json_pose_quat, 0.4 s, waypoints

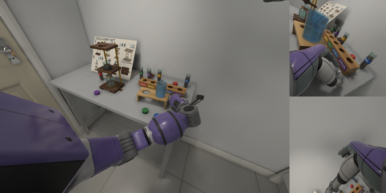R 443 93 484, 44 89 -14, 89 -43 15, 96, tips 15 -12 123, 21 106 124, 4 106 125, -13 107 122. L 700 222 34, 88 2 -47, 2 -100 0, 19, tips 15 -23 124, 15 -71 126, 6 -44 74, -10 -40 66. Base. Camera 180 57 450, 58 52 -63, 66 -75 0
{"right": {"position": [0.443, 0.093, 0.484], "rotation": [0.302, -0.610, -0.442, -0.584], "gripper": 0.096, "thumb": [0.015, -0.012, 0.123], "index": [0.021, 0.106, 0.124], "middle": [0.004, 0.106, 0.125], "ring": [-0.013, 0.107, 0.122]}, "left": {"position": [0.700, 0.222, 0.034], "rotation": [0.006, -0.858, -0.009, -0.513], "gripper": 0.019, "thumb": [0.015, -0.023, 0.124], "index": [0.015, -0.071, 0.126], "middle": [0.006, -0.044, 0.074], "ring": [-0.010, -0.040, 0.066]}, "base": [0.000, 0.000, 0.000]}

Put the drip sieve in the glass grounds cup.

{"left": {"gripper": 0.007, "thumb": [0.015, -0.031, 0.124], "index": [0.015, -0.060, 0.126]}}
